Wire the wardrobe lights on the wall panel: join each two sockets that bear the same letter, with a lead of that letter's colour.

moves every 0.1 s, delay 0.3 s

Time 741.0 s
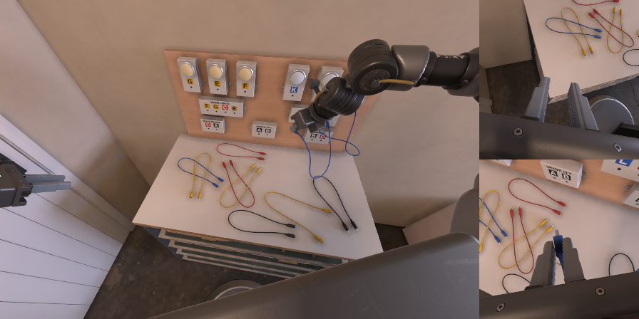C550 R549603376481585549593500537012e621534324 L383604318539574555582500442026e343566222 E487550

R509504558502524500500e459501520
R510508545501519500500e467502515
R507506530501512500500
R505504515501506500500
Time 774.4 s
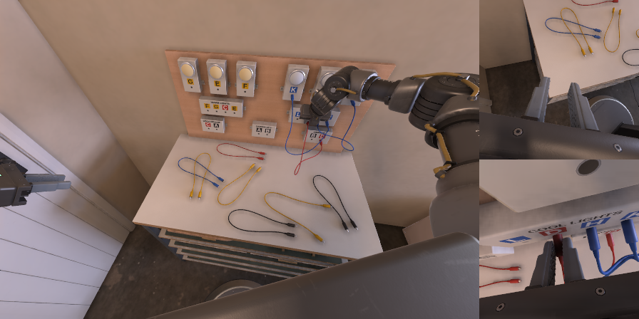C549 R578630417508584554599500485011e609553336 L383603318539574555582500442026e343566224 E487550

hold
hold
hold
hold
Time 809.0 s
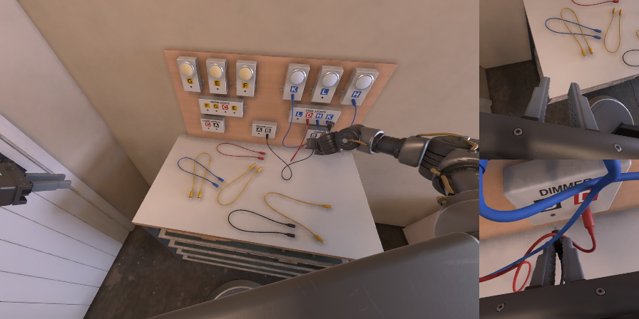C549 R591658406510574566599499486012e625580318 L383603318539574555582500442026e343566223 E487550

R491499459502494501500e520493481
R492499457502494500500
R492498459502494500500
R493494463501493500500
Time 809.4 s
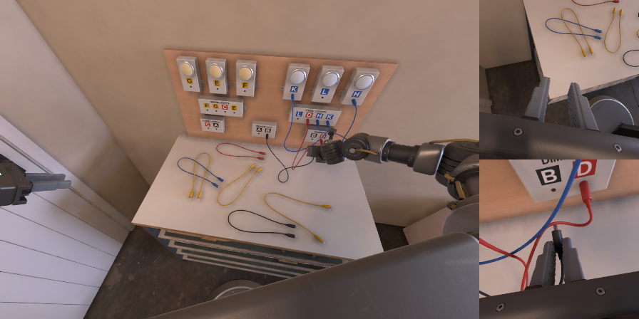C550 R588659394506573568600500491012e630579311 L383603318539574554582500442026e343566222 E487550

R494489465501492501500
R496486473500493501500
R497488481500495500500
R498492491500497500500
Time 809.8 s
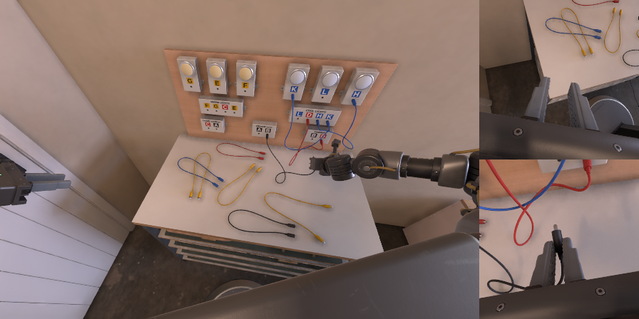C550 R585656376499571570600500501012e640575302 L383603318539574554582500442026e343566222 E487550

hold
hold
L500500500
hold
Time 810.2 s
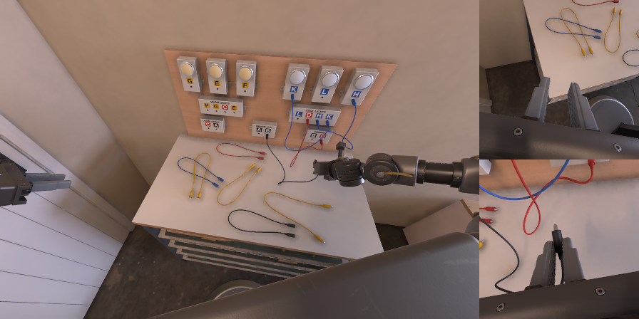C550 R584653372496571570600500506012e642573299 L383603318539574555582500442026e343566223 E487550

hold
hold
hold
R501500500
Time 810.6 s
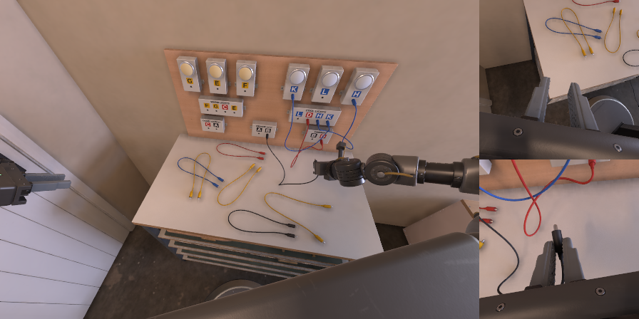C550 R584653372495571570600501506012e642573298 L383603318539574555582500442026e343566223 E487550

hold
hold
hold
R501501506498503500500
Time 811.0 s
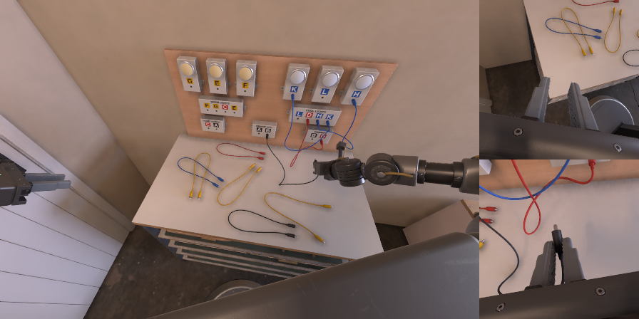C550 R584653372495571570600501506012e643572298 L383603318539574554582500442026e343566222 E487550

R502503513496505500500
R503504522493509500500
R504506526492511500500
R504505529491511500500
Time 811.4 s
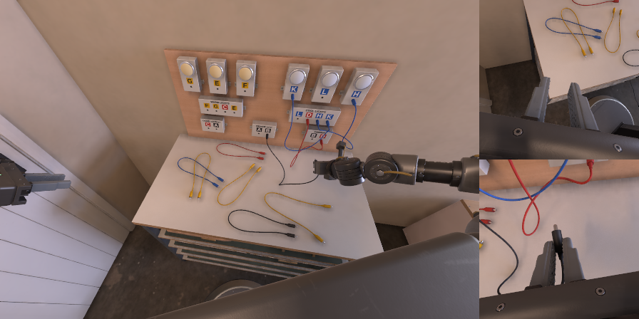C550 R585653373497572569600501504012e642573299 L383603318539574555582500442026e343566223 E487550

R505505529492510500500e476501529
R505503529494508500500
R505502529
R504501529499502500500
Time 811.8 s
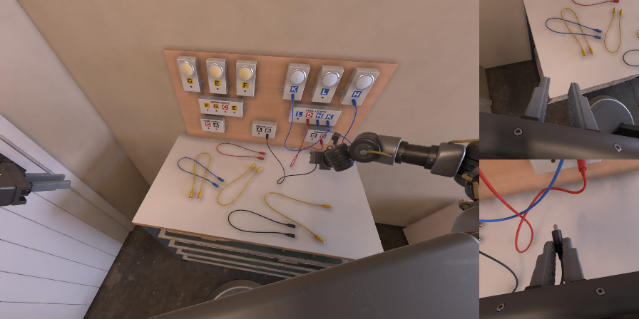C550 R586655383505579561600501491012e635574308 L383603318539574554582500442026e343566222 E487550

R504501530
R502502529
R501503526
R499503519
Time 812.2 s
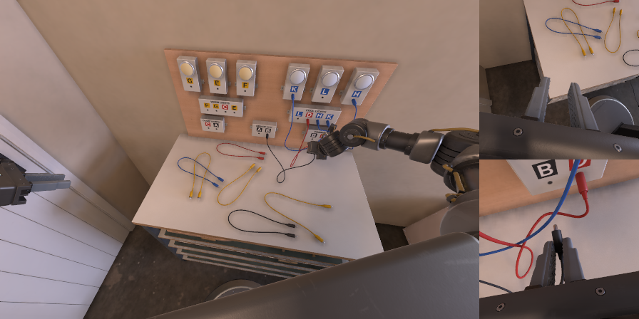C550 R588656395509582557599500485012e628575316 L383603318539574555582500442026e343566223 E487550

R499502512
R500501506
hold
R500500500
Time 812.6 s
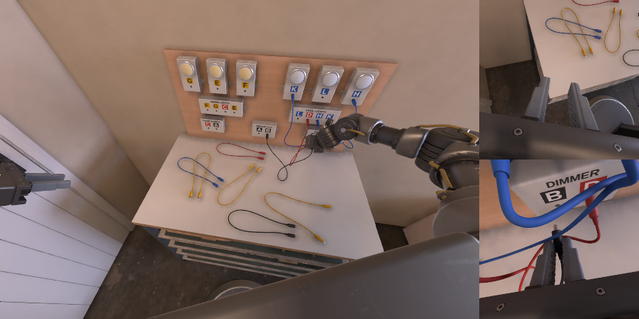C550 R588657404509582557599500485012e622576320 L383603318539574554582500442026e343566222 E487550

hold
hold
hold
hold
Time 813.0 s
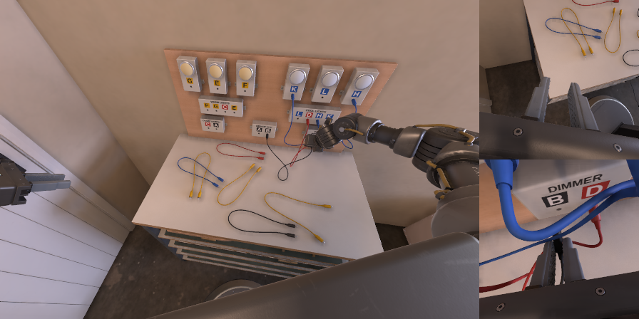C550 R588658405509582557599500485012e621577321 L383603318539574555582500442026e343566223 E487550

hold
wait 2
R501500500
R503500501
R505500503499500499500
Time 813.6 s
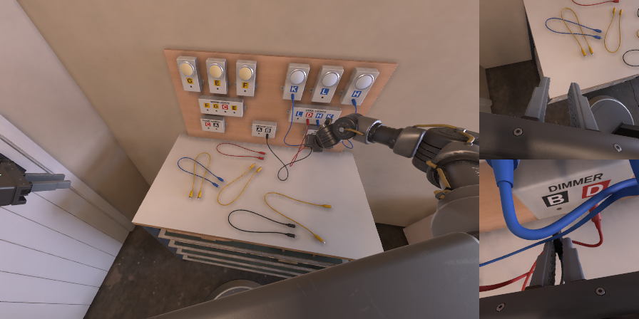C550 R588658405509582557599500485012e621577321 L383603318539574554582500442026e343566223 E487550

R506500504
R504499504
R504500504
R502500505
R502500506
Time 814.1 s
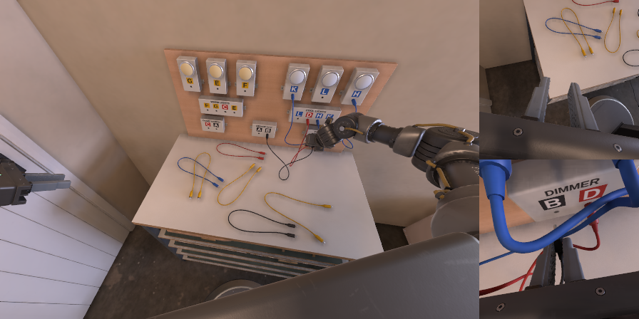C550 R589658406509582556599499485012e621577322 L383603318539574555582500442026e343566223 E487550

R501499506
R501499506
R501500506
R502500507
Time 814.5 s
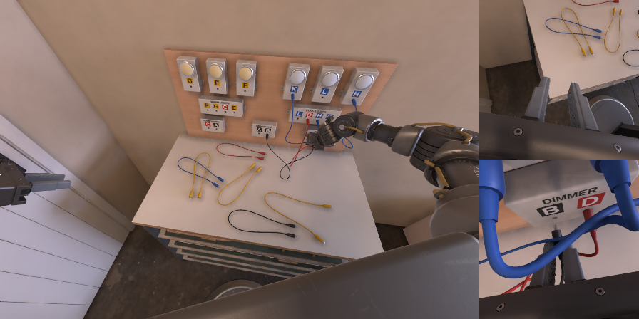C550 R590658408509582556599499485012e620577322 L383603318539574555582500442026e343566223 E487550

R501500507
R500500507e494497505
R500500509e492496507
R501500511
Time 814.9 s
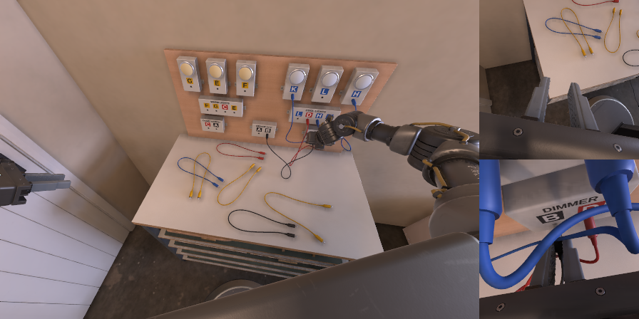C550 R591658410509582557599500485012e619577323 L383603318539574555582500442026e343566223 E487550

R501500512
R502499513
R502499515
R502499517
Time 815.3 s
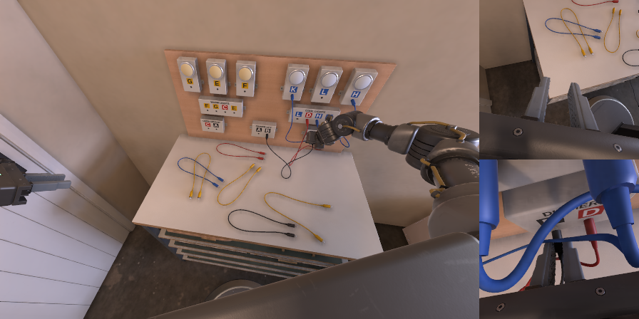C549 R591658412509582557599500485012e618577325 L383603318539574555582500442026e343566224 E487550

R500503502500500500500
hold
hold
hold
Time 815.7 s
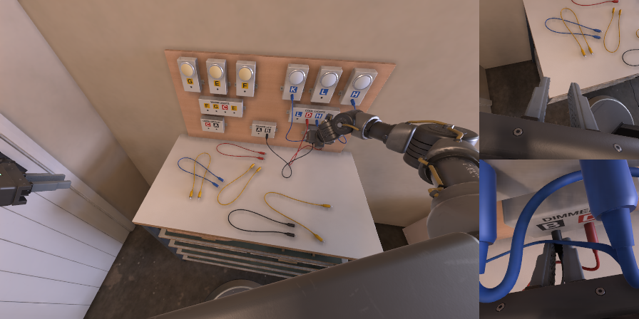C549 R592658414508582557599500486012e617577326 L383603318539574555582500442026e343566224 E487550

R500501499 L500500500
hold
R500501499498500500500
hold
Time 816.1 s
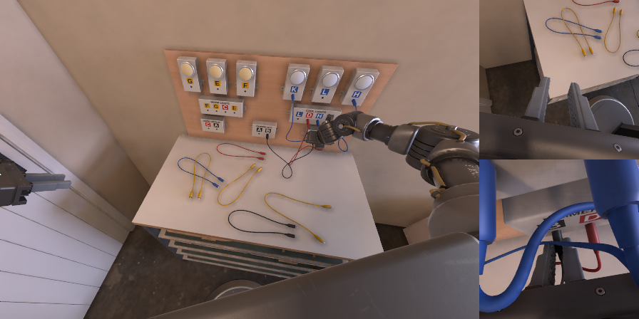C550 R592658412508581558599500486012e618577324 L383603318539574555582500442026e343566223 E487550

hold
hold
hold
R500501496
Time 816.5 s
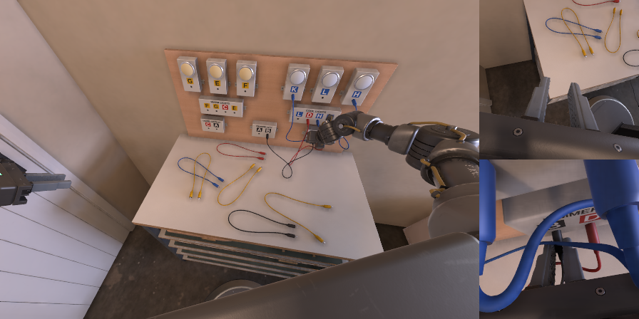C550 R592658412508581558599500486012e618577323 L383604318539574554582500442026e343566223 E487550

R499501493
hold
hold
hold
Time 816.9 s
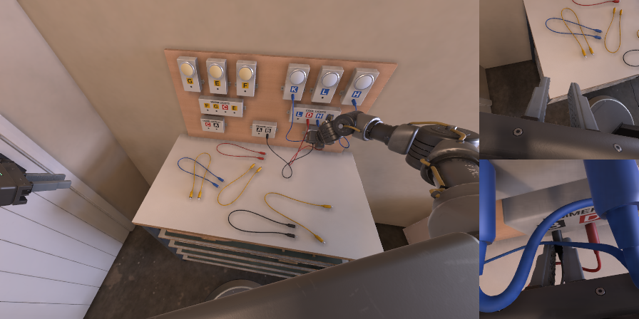C550 R592658412508581558599500486012e619577323 L383603318539574554582500442026e343566223 E487550

hold
R500498499500500500500
hold
hold
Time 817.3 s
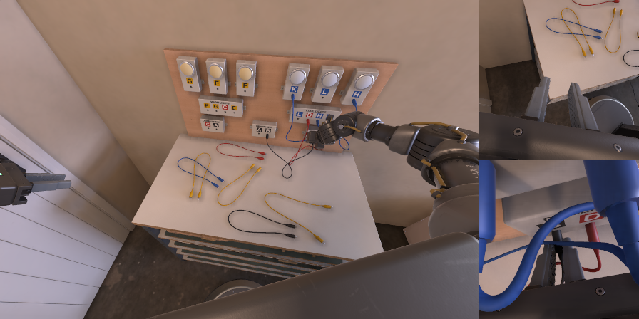C550 R592658411508581558599500485012e619577323 L383604318539575554582500442026e343566222 E487550

R500498498
R500500500500500500500
hold
hold
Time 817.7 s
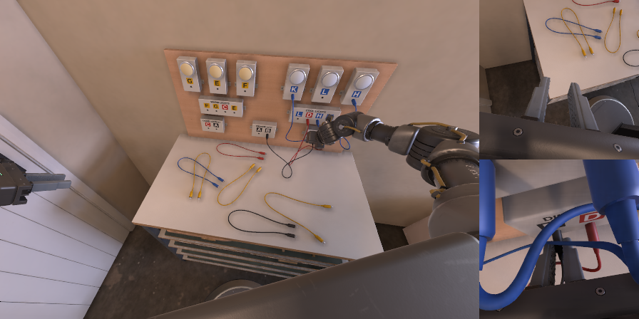C550 R592658412508581558599500486012e619577323 L383603318539574554582500442026e343566223 E487550

hold
R500499499500500500514
hold
hold
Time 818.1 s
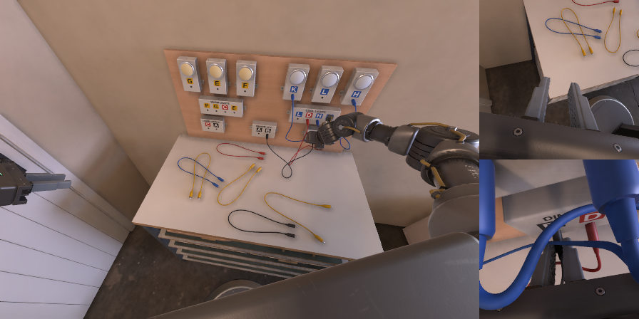C550 R592658412508581559599500486012e619577323 L383603318539574555582500442026e343566223 E487550

hold
R500499499499500500500
R499493491497500500500
R497485480497498500500
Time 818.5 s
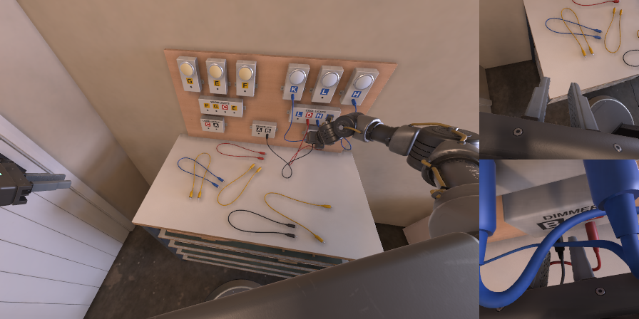C550 R591658412508580559599500486026e619577323 L383603318539574554582500442026e343566223 E487550

R494478463498489500500
R489476448499479500500
R486474439499472500500 L501499498
R484473438499470500500
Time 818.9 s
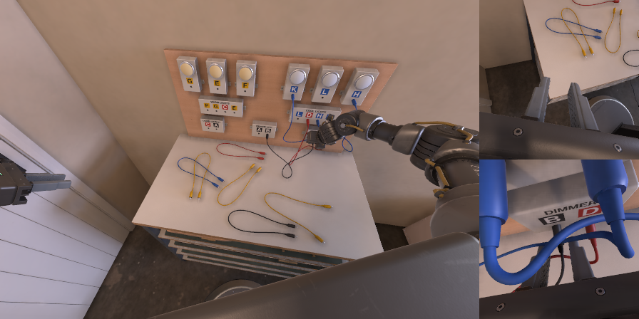C550 R591656408508582557599500486026e621575321 L383604318539574554582500442026e343566222 E487550

R484467442497473500500
R483460447496477500500
R482453451496480499500
R482451452496480499500
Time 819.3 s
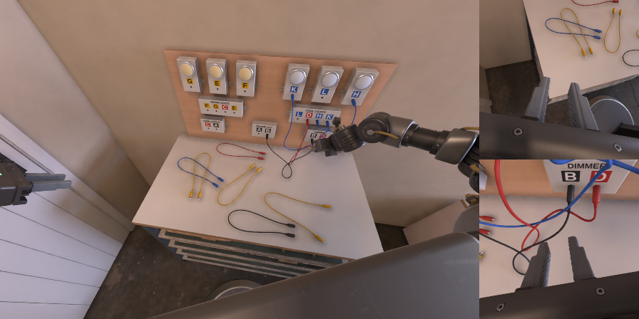C550 R586646387490582556598499519026e637568308 L383603318539574555582500442026e343566223 E487550

R482450456498477499500
R482448462500474501500
R481451479504469505500
R482456496507465509500
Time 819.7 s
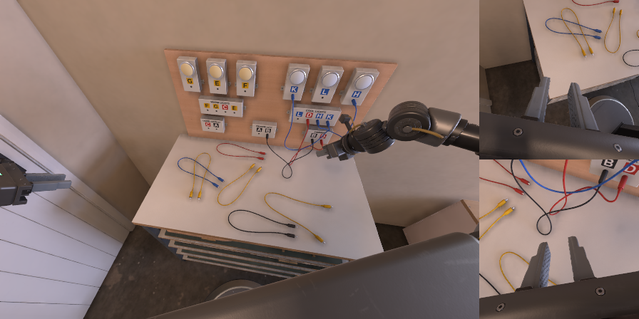C550 R580629367476585547589499546026e645559298 L383603318539574554582500442026e343566223 E487550

R486468507508470509500
R491479510506480508500
R495490506503490505500
R497496503501496502500
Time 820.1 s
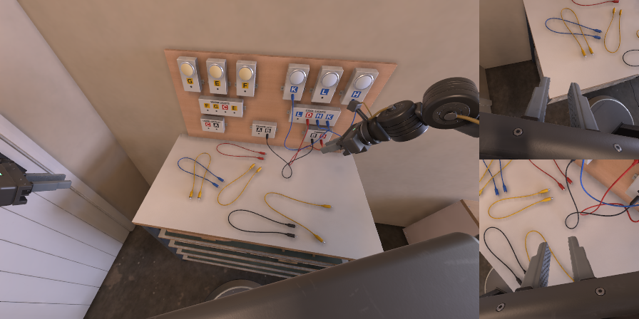C550 R573610358455581537564500577026e649553291 L383603318539574555582500442026e343566223 E487550

hold
hold
hold
hold
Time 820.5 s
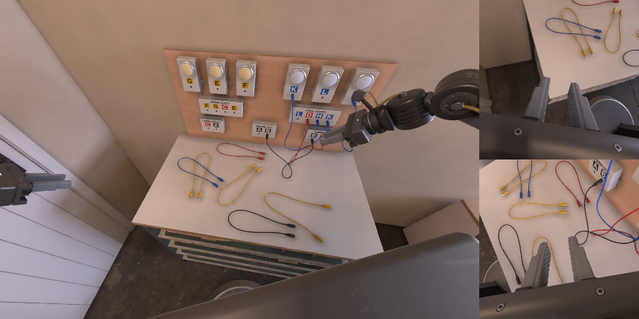C550 R570604360443576532549500587026e650553290 L383603318539574554582500442026e343566223 E487550

hold
R500501500
hold
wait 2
B500500497
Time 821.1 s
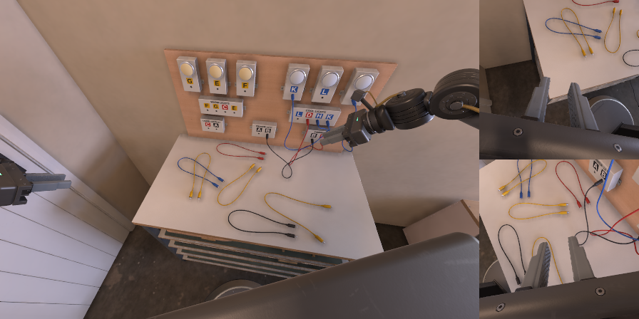C550 R570604360443576532548499587026e649553290 L383603318539574554582500442026e343566223 E487550

B500500490
B500500479
R502500500 L501500501 B500500467
B500500456
L502499501 B500500446
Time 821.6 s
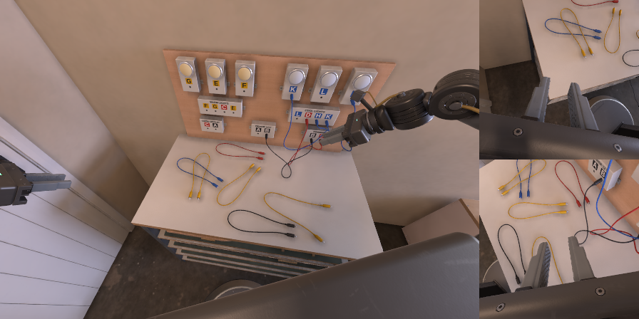C550 R570604360443576532548499587026e650553291 L383603318539574555582500442026e343566223 E487550

B500500438
R501500499 B500500432
L501500500 B500500427
B500500423
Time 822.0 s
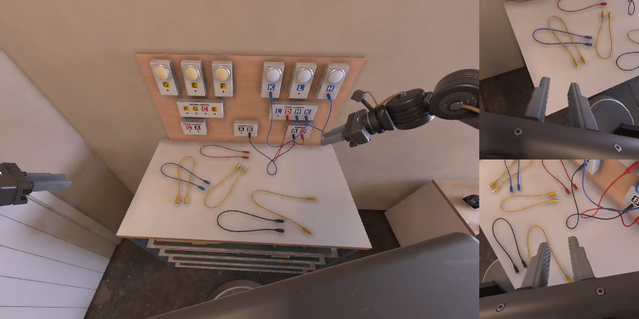C550 R570604360443576532549499587026e650553290 L383604318539574554582500442026e343567223 E487550

B500500421
B500500420
R501500499 B500500421
B500500425
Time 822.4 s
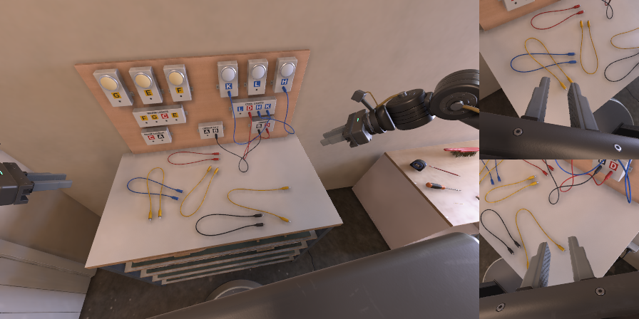C550 R571604360443576532549499587026e650553290 L383603319539574554582500442026e343567223 E487550

B500500429
R499499500 B500500435
B500500442
B500500452
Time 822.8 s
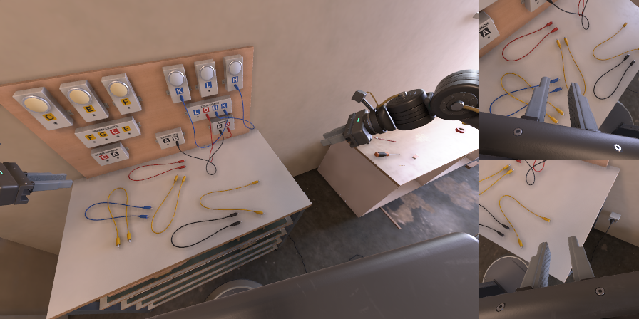C550 R571605360443576532549500587026e650553290 L383603319539574554582500442026e343567223 E487550

R499500500 B500500462
R498500500 L499500499 B500500472
B500500483
R498500500 L498500498
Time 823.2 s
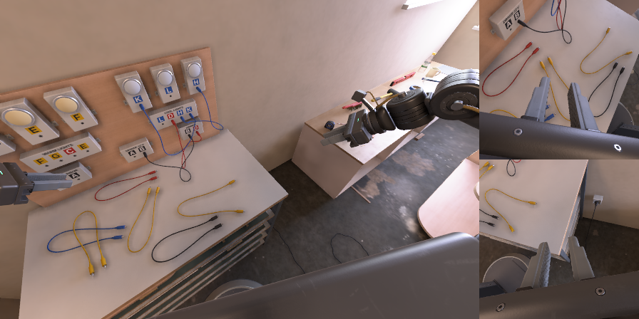C550 R570604360443576532549500587026e650553290 L383603319539575554582500442026e343567223 E487550

hold
hold
L500500500
hold
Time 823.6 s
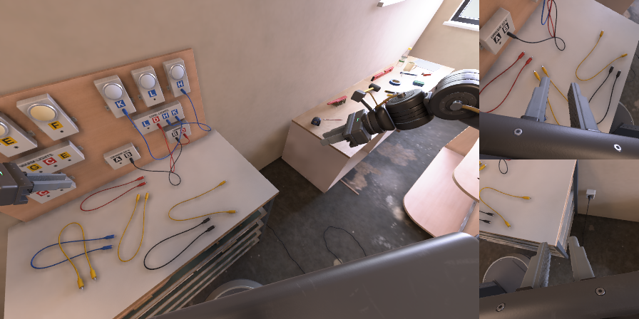C550 R570605360443576532549499587026e649553290 L383603318539575554582500442026e343566223 E487550

hold
E504500
E524500
E554500
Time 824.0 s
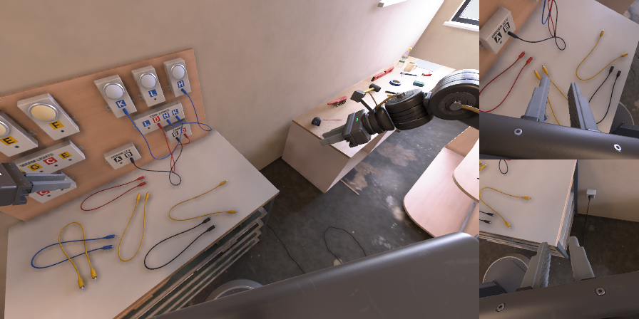C550 R570605360443576532549499587026e650553290 L383603318539574555582500442026e343566223 E487550

E580500
E590500
E576500
hold
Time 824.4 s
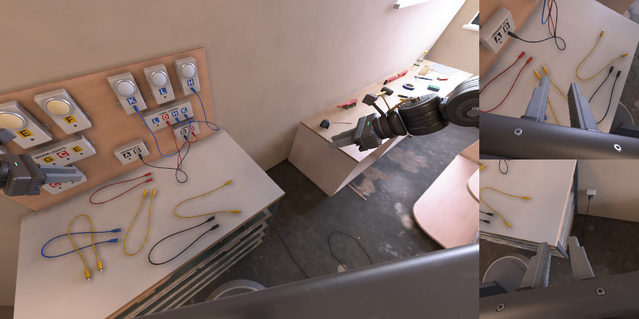C550 R580605354446576537556499583026e654553278 L391603328543574551577500436026e343566236 E492550

hold
hold
hold
hold
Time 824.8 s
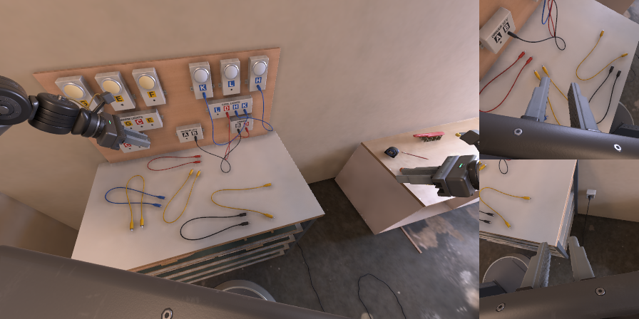C550 R616605322461576552580499561026e661553226 L428603358557574534552500414026e353566287 E511550

hold
hold
L496508495499506501500
L491518490499514503500
L484533482498524505500
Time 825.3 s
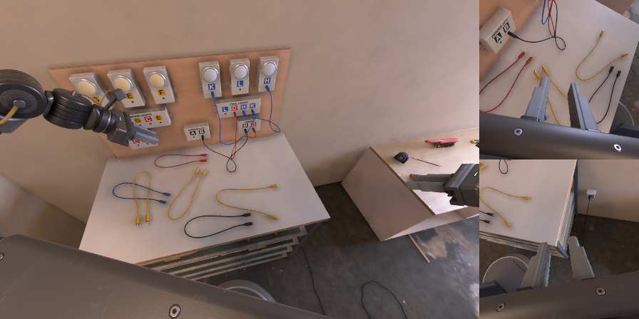C550 R618605319462576553581499559026e661553222 L431603360558574533550500413026e354566291 E512550

L478544476498532507500e504504507
L475550472498537508500e506502511
L473551472500538508500e507498515
L472551472501539507500e510500519
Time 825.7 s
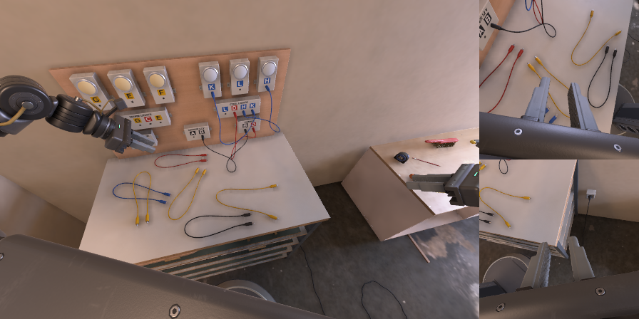C550 R618605319462576553581499559026e661553222 L427612355560578518529500404026e354567291 E512550

L472551472501540506500e513502520
L472551472501539504500e514502522
L471551472501539502500e515502523
L470551473500540500500e519502525
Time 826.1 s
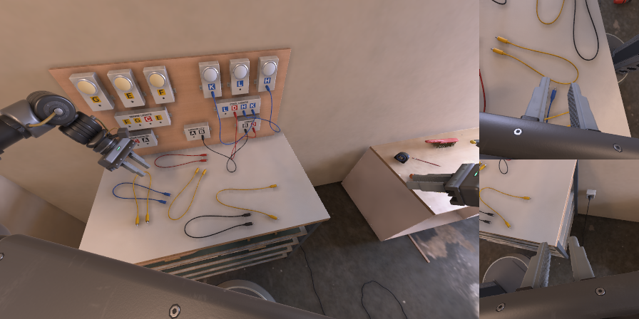C550 R618605319462576553581499559026e661553222 L416632344554583488477500403026e357567295 E512550

L471550474499539499500e523505529
L471549474498539498500e527507530
L472547475498537499500e528508529
L477536481498529499500e524506523
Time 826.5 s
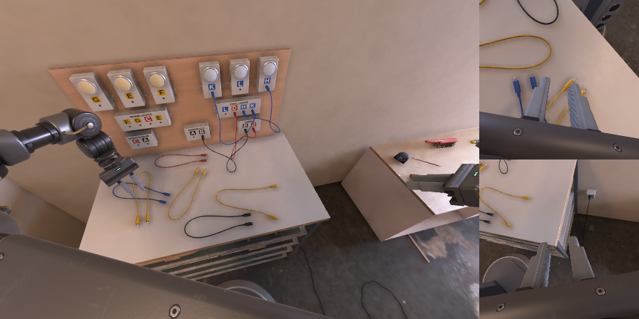C550 R618604319462576553581499559026e661553222 L404655333537584460427500432026e366569308 E512550

L484524487499519500500e516504516
L491512493499510500500e509503507
Le504500504
L500501499
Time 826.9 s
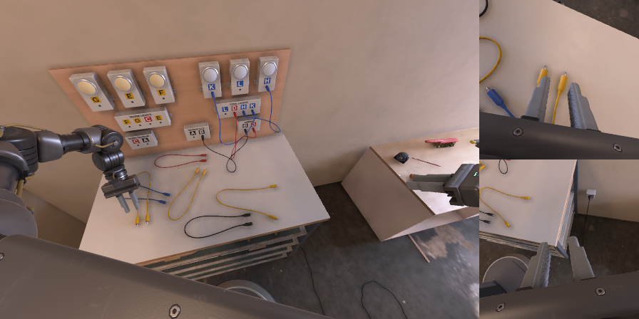C550 R618605318462576553581499559026e661553222 L395669325521582447407501464026e373571315 E512550

hold
hold
L501508496
L501518493501501501500e503505501
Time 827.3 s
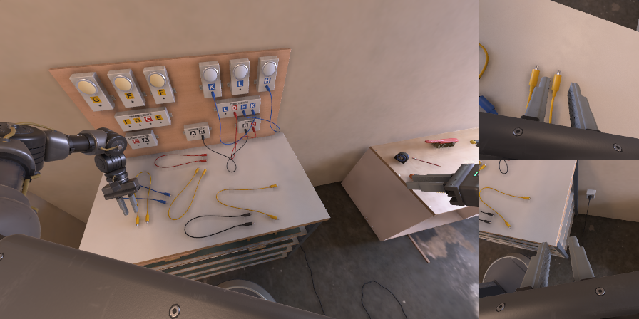C550 R618604319462576553581499559026e661553222 L394670324518582445405500469026e376571318 E512550

L502527492
L502529495
L501525497500501500500
L500516499
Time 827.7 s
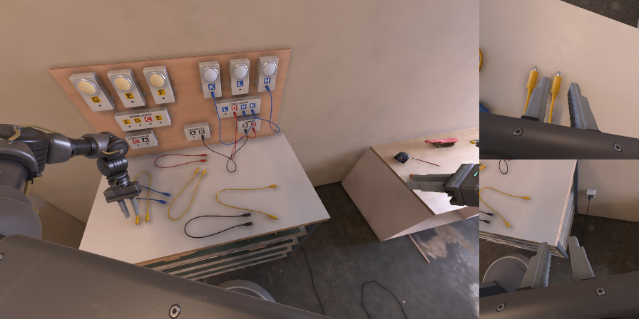C550 R618605319462576553581499559026e661553222 L394675323517582445405500470026e376573318 E512550

L500507500
L500502499500500500475
L500500500
hold
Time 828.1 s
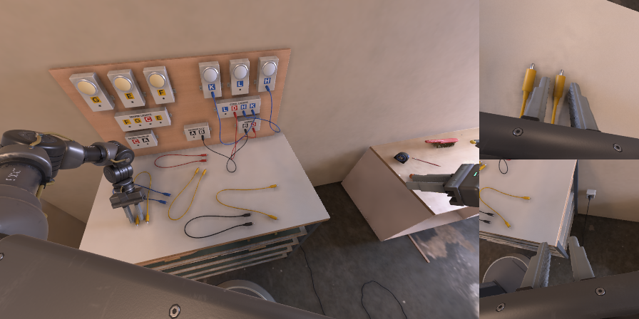C550 R618605319462576553581499559026e661553222 L395684321516582445404500471026e380579319 E512550

hold
hold
hold
hold
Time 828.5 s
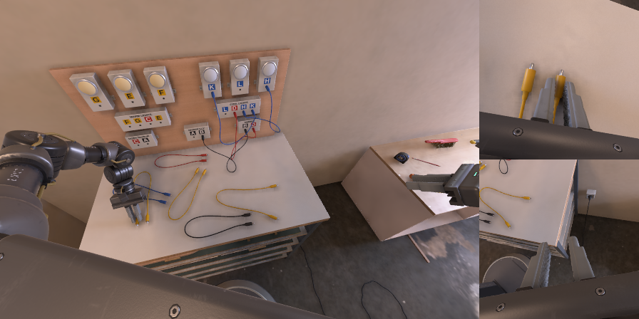C550 R618605319462576553581499559026e661553222 L395684321516582445404500471012e381579320 E512550

hold
L500488500
L500475501500499500500
L501455506500493500500
L504441511499486499500e477461491
L506431518498479499500e478455490
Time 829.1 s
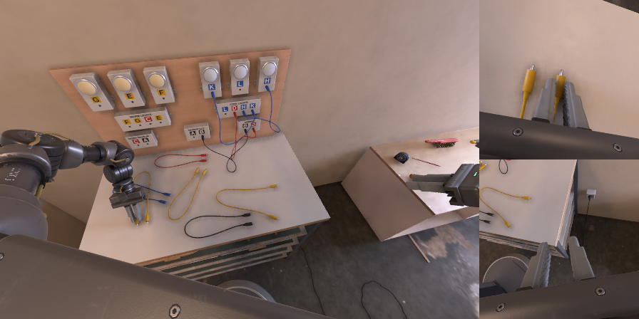C550 R618605319462576553581499559026e661553222 L395681321516582445404500471012e380578319 E512550

L508431521497475499500e481458490
L509431524497472498500e481461486
L509431525497471497500e482462483
L508431525497472497500e484466482
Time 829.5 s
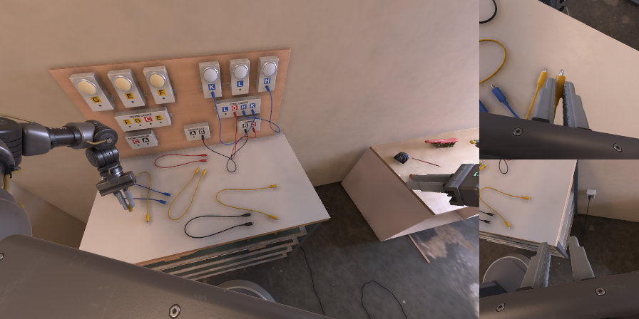C550 R618605319462576553581499559026e661553222 L396658327528582449412500452012e371564315 E512550

L507432525498472498500e486469479
L507431525498473498500e485473478
L507430526498473497500e488476479
L507430525498474497500e489478479
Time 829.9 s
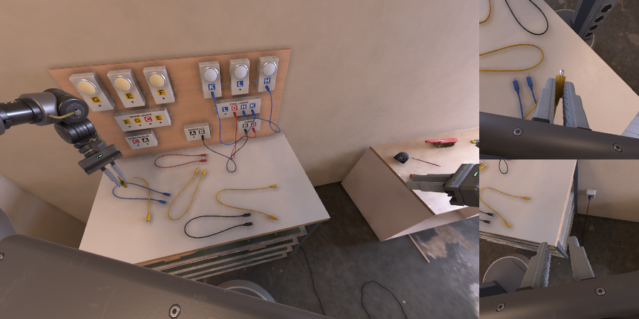C550 R618605319462576553581499559026e661553222 L400632337547579461436500423012e364549308 E512550

L506431524499475497500e491479480
L506430524499476497500e492479481
L505431522499477497500e495482485
L505429523500477498500e497481487
